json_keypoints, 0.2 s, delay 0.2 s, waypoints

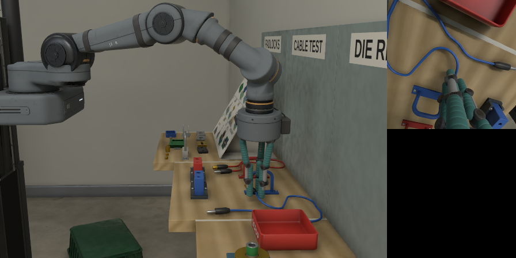R 662 -218 894, 0 7 -100, -40 -91 -7, 17. Camera 514 -1176 1252, 0 98 -21, 100 0 0
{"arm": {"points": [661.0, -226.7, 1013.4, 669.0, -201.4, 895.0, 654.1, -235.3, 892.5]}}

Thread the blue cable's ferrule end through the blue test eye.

{"arm": {"points": [677.3, -217.9, 1007.8, 685.9, -199.9, 889.0, 671.6, -213.8, 887.6]}}
